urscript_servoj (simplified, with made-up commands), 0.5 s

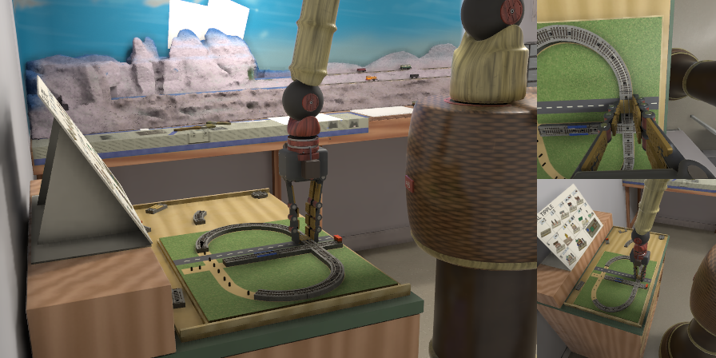R joints -16 22 50 96 0 12 -91, 460 119 43, 0 0 -100, -96 -30 0, 23. Torso joints 410. Base. Camera 595 1295 468, -5 -97 -25, -100 6 -3
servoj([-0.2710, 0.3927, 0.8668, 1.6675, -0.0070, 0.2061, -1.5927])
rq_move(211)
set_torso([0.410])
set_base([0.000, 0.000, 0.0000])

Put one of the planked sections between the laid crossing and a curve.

servoj([-0.2735, 0.3941, 0.8663, 1.6664, -0.0152, 0.2074, -1.5825])
rq_move(181)
